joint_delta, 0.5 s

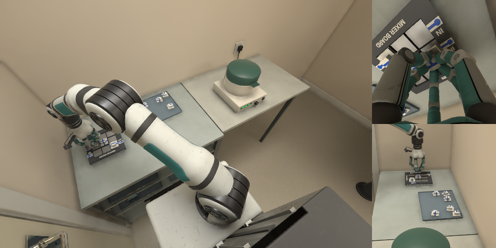R joints -33 51 71 0 57 33, 617 363 69, 1 0 -100, 100 1 1, 18, tips 0 -19 147, 16 -5 146, 9 13 146, -9 13 146, -16 -5 146. Torso joints 652. Base. Camera 8 153 790, 52 -29 -80, -49 -87 0

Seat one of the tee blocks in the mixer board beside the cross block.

R505524480513508486485t500516491i480504488m492483489r507483490l521506487 B500500500
